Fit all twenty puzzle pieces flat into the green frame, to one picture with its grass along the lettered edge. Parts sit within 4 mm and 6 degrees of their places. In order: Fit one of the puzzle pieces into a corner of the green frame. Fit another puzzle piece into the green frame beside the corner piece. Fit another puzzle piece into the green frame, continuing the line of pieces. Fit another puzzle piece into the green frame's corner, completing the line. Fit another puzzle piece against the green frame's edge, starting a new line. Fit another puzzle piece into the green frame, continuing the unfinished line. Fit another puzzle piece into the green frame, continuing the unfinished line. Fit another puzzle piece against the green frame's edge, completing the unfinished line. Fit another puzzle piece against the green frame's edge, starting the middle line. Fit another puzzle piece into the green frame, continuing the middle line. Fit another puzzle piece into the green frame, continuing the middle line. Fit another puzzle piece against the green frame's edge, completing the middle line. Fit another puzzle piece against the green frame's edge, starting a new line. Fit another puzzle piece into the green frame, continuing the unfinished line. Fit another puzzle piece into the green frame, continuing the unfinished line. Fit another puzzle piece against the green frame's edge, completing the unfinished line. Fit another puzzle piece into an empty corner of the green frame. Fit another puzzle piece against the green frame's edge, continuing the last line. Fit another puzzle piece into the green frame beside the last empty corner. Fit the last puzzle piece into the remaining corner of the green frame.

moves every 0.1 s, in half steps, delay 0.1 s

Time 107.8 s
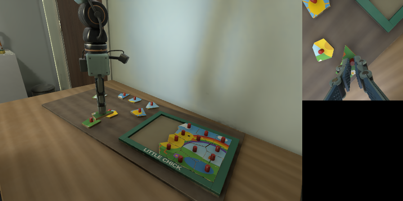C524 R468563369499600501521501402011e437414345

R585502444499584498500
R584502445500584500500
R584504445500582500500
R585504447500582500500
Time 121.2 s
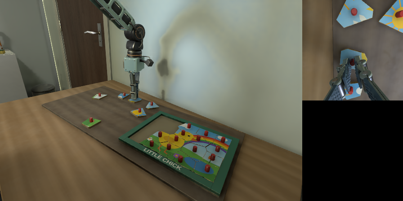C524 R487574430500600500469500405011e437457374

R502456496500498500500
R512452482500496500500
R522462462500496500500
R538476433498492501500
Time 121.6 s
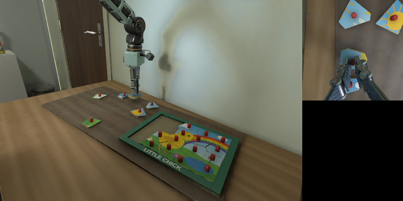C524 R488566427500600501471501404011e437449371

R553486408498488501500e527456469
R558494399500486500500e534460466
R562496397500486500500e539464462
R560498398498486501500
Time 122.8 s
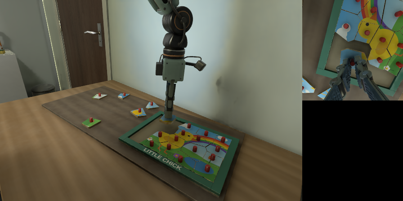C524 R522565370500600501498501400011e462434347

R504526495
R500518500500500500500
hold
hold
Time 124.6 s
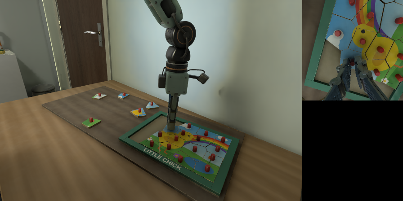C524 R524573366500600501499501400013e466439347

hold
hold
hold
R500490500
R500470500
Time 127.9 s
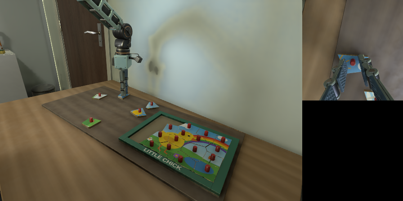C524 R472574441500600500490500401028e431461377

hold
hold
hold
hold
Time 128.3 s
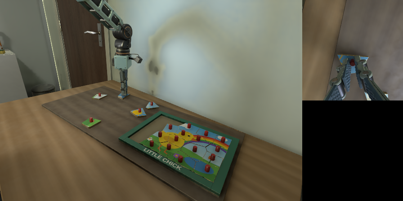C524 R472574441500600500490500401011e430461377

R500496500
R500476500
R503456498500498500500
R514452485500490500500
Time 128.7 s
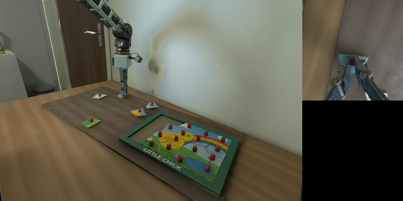C524 R472573441500600500490500401011e430459377

R530462466500480500500
R553476443500464500500
R570488426500450500500
R580494416498446501500e552464466
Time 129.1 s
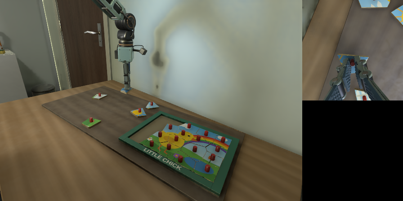C524 R481564432500600501511501401011e436447371

R579496414498444501500e553470464
R579498414498444501500
R578498417500446500500
R580500416500444500500
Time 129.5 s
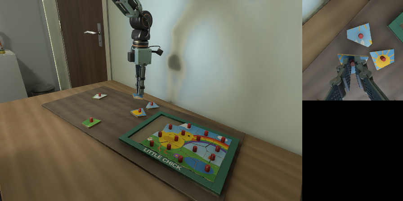C524 R498563414499600500550501414011e449441362

R578502417499444498500
R579504414499444498500
R578502417500446500500
R577504418500446500500
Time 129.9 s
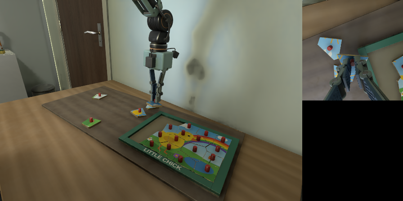C524 R513564398500600500578500437011e459440354

R570506426500450500500
R551510444500464497500
R532514465500478497500
R514522485499488498500
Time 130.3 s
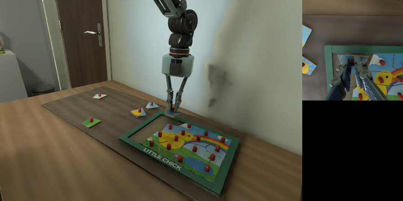C524 R528565382500600501595501468011e470440343

R507526495
R500518500
R500504500
hold
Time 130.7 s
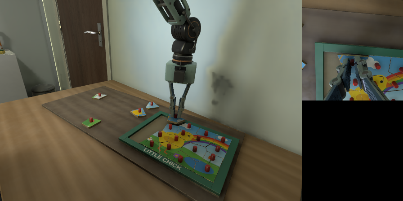C524 R530569380500600501596500473011e472443343

hold
hold
R498502501
R498504501
R498510501500500503500
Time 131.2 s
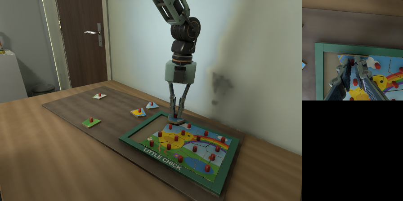C524 R530570380500600501596500473011e472444343

R500514500
R503514498
R506512498
hold
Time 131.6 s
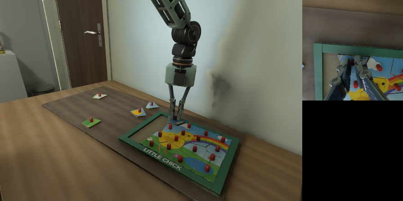C524 R530572380499600500596501473011e473446343

R502502499
hold
hold
R500500500500500500517
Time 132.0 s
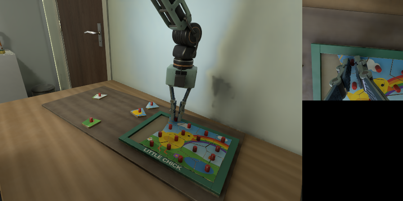C524 R530573380499600501596501473011e474446343

hold
hold
hold
R500498500
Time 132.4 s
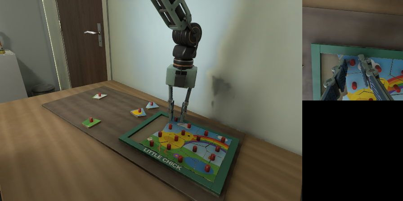C524 R530573380499600501596501473028e474446343

R500480500
R496464501500502500500
R477470499500510500500
R452488498500520500500
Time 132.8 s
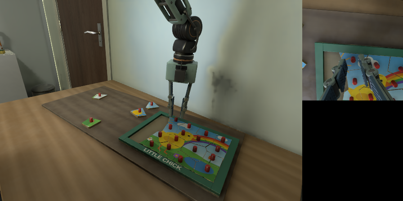C524 R528568380499600501595501470028e472442342

R417496498500536500500
R388494494500548500500e431442524
R371494494500556500500
R373496495498556501500
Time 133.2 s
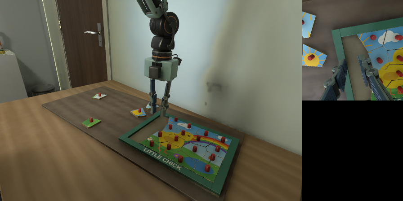C524 R509567379500600501583501445028e462433345

R375498493500554503500
R373500495500554503500
R372502493498556501500
R371504494498556501500
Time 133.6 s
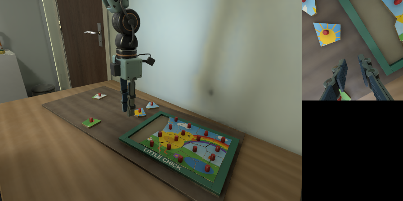C524 R479566377500600501549501413028e441421350

R376506495500554503500
R386508495500550503500
R413514496498536501500
R447516498498522501500
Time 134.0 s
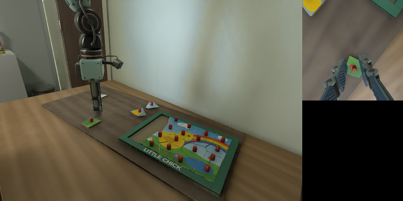C524 R455568376501600501516501401028e427418353

R477512499
R494504499500504503500
R499500498
R500500500
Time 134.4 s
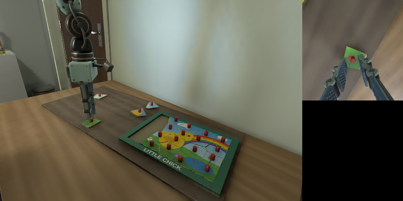C524 R452570376500600500510500401028e426418354

hold
hold
R500512500
R500522500
R500520500
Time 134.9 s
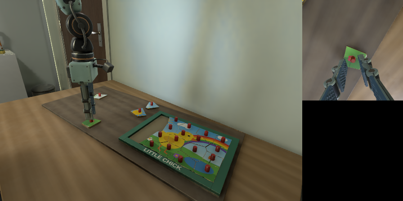C524 R452571376500600500511500401028e426419355

R501514502
R500508500
R500504500502498499472
hold
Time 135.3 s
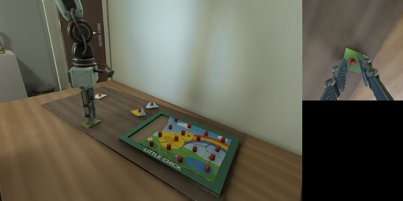C524 R452574376500600500511500401028e429421356

R503500500500500500500
hold
R500500500
hold
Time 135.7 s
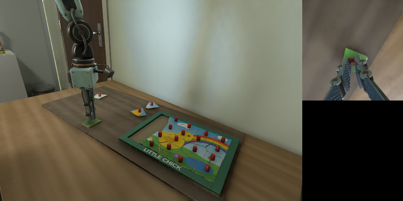C524 R452574376500600501511501401011e429421356

R500496500
R500478500
R502458499500498500500
R514452492500488500500
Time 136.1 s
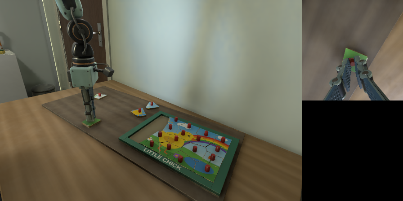C524 R452571376500600501512501401011e426418354

R533460484500472500500
R559474473498450501500
R579488463499432498500
R589496459499424498500
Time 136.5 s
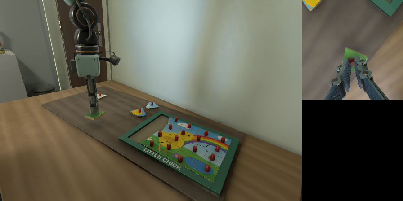C524 R459564372500600501532501405011e430414348

R590496458500424500500
R590500458500424500500
R590504458500424497500
R586506458500424497500e564514462
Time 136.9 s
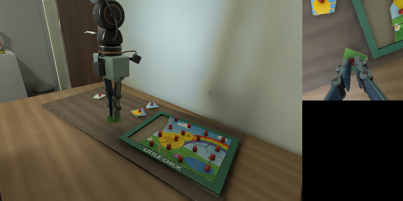C524 R478563364499600501578501438011e446415339

R579506463499430498500
R557510474500450500500
R536516482500468500500
R519522492500484497500
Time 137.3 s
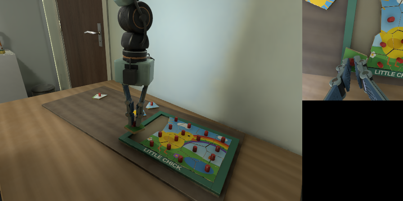C524 R496565355499600501599501485011e461419330

R504526499
R500518500
R500506500
hold
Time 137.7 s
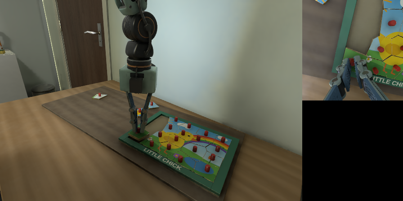C524 R497570355500600501599500490011e463421331

hold
R498502501
R498504501500498503500
R500508500
R500512500
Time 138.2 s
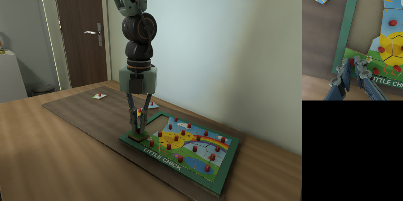C524 R497570355499600501599501490011e463422331

R497514500
R498512497
R498506497
hold
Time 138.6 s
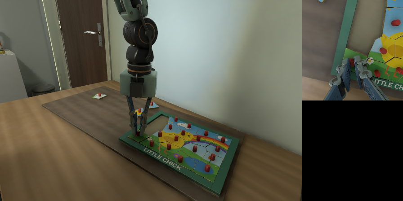C524 R497573355499600501600501490011e465424332

hold
hold
R500500500500500500517
hold
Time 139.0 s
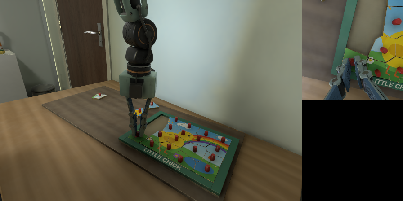C524 R496573355499600501600501490011e465424332

hold
hold
hold
hold
R500490500
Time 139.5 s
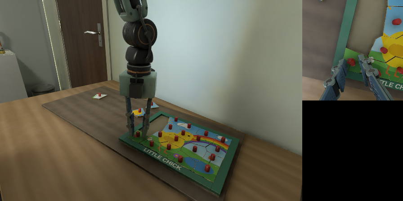C524 R496573355499600501600501490028e465424332

R501470502
R494466509500504500500
R481482526500512500500
R466496552500524500500
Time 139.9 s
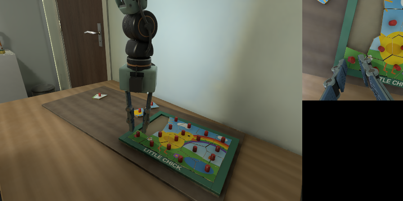C524 R496568355499600501599501489028e462420331

R448496579500538500500
R438494596498546501500
R435496598498546501500
R433498599500546500500
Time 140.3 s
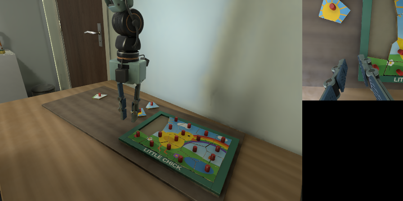C524 R486567370499600501593501465028e453420342

R434498601502548499500
R436498600500548500500
R435498598501546502500
R433500599501546502500
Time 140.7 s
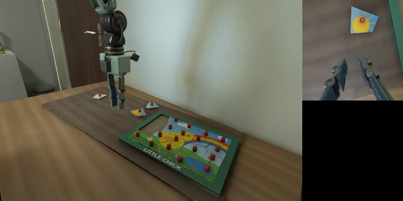C524 R470566395499600500572501431028e434425358

R435502598500548500500
R435504598502548499500
R434504601502548499500
R438504596500546500500
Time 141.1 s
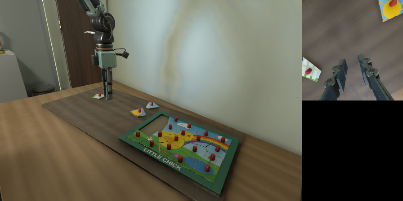C524 R457567413499600500547501412028e423431365

R439504593500542500500e441552535
R447508577502536499500e452548529
R464514553502526499500e471538521
R484514529503514500500e489526513
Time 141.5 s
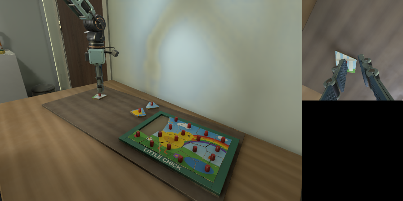C524 R443568434500600499515499401028e410444374

R494508512
hold
hold
R502500499500500500500
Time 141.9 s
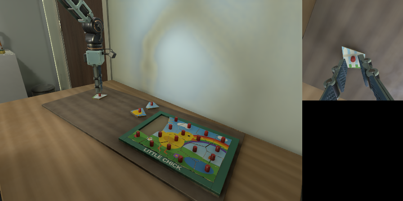C524 R442570436500600500512500401028e409445375

hold
R500500500
R500506500
R500518500
R500522500
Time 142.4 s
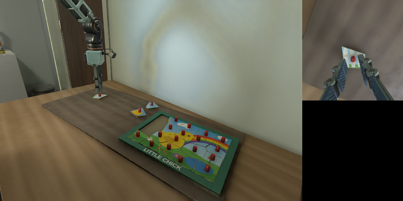C524 R442571436500600500511500401028e410446375

R500520500
R500512500
R500506500
R500502500500500500472
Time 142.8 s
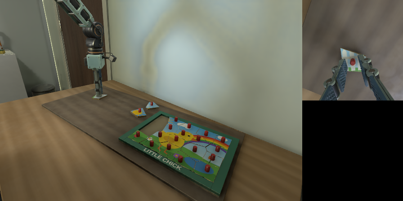C524 R442574436500600500511500401028e410448376

hold
hold
hold
hold
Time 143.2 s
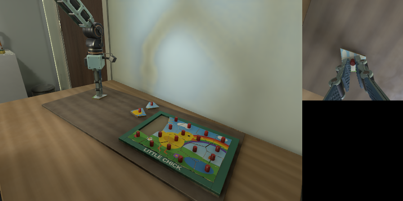C524 R442574436500600500511500401012e410448376

hold
R500488500
R500466500
R509452491500498500500
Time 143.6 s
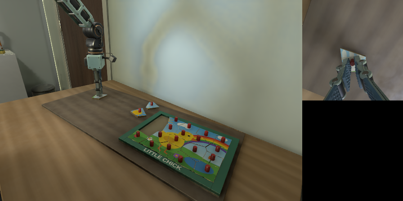C524 R442573436500600500511500401011e410446375

R523454474500490500500
R544470449500480500500
R569482421498470501500
R584492404498462501500
